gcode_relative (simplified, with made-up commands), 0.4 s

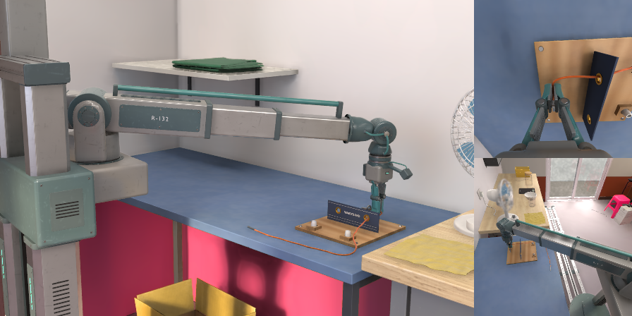R 762 -380 54, 0 0 -100, -99 -15 0, 3. Base. Camera -646 -1676 622, 56 80 -22, 82 -57 0

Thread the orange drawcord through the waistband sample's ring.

G91 G1 X-2.7 Y7.0 Z-2.1 A0.0 B0.0 C0.0 S0.0
